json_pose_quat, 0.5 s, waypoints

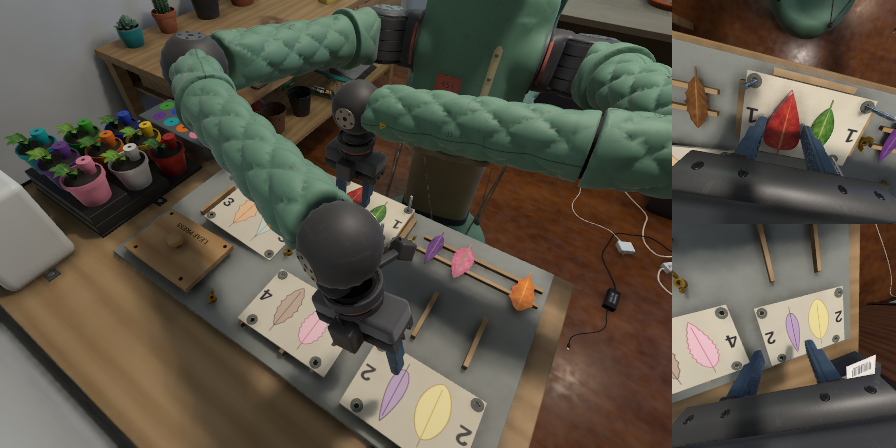R 872 10 111, 5 27 -96, 17 95 28, 57. L 549 -145 61, 0 0 -100, 19 98 0, 48. Camera 1068 39 598, -60 -26 -75, -39 92 0
{"right": {"position": [0.872, 0.010, 0.111], "rotation": [0.012, 0.090, 0.986, 0.139], "gripper": 0.057}, "left": {"position": [0.549, -0.145, 0.061], "rotation": [0.002, -0.093, -0.996, -0.001], "gripper": 0.048}}

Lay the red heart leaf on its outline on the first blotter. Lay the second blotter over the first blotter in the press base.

{"left": {"position": [0.549, -0.144, 0.055], "rotation": [0.002, -0.094, -0.996, 0.000], "gripper": 0.047}}
